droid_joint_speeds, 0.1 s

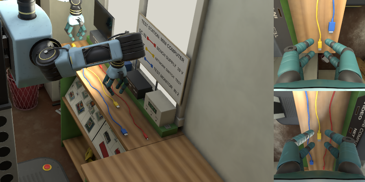R joints 112 26 -128 113 100 -57 77, 402 -86 75, 0 1 -100, 100 0 0, 24, tips 19 -20 131, 19 21 131, -19 20 131, -19 -20 131. L joints 68 85 -81 108 85 -79 22, 406 418 75, 0 -1 -100, -100 1 0, 25, tips 19 21 131, 19 -21 131, -19 -20 131, -19 20 131. Torso joints 664. Base. Camera -293 -1398 1168, 42 69 -59, 88 -46 10

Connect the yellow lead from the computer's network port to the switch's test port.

[-0.19, -0.09, -0.09, -0.11, -0.16, 0.14, 0.04, 0.78, 0.000, 0.000, 0.000, 0.000, 0.000, 0.000, 0.000, 0.000, 0.000, 0.000, 0.000, 0.000, -0.15, -0.06, -0.11, -0.09, -0.10, 0.23, 0.00, 0.78, 0.000, 0.000, 0.000, 0.000, 0.000, 0.000, 0.000, 0.000, 0.000, 0.000, 0.000, 0.000, -0.001, 0.000, 0.000, 0.00]
